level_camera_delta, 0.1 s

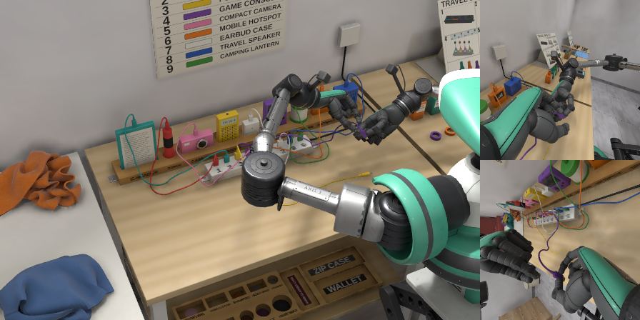R 342 1166 1373, -52 1 -85, -57 75 35, 2, tips 18 34 106, 20 57 108, 7 45 63, -10 43 56, -22 42 51. L 311 1114 1373, 63 67 -38, -52 1 -86, 11, tips 16 -28 125, 15 -65 126, 6 -43 74, -10 -40 66, -21 -39 60. Base. Camera 1324, 0 67 74, 100 -1 0

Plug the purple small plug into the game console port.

R500500500500500500498t501509496i501491495m500500501r500500500l501499500 L504501502500500500501t500500500i500500500m500500501l500500500
